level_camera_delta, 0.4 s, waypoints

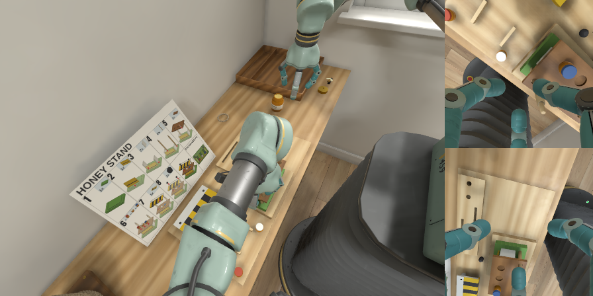R 199 445 561, 0 100 0, 65 0 -76, 69, tips 0 -42 147, 37 22 146, -37 21 147. L 45 517 227, 0 100 0, -62 -1 79, 35, tips 0 26 146, 22 -13 147, -22 -13 146. Base. Camera 728, -8 80 59, 100 10 0

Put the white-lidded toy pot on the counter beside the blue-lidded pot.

R500500500500500500501t500500500i500500500m499500500 L507641459500501500499t500500500i500500500m500499500 B500500500
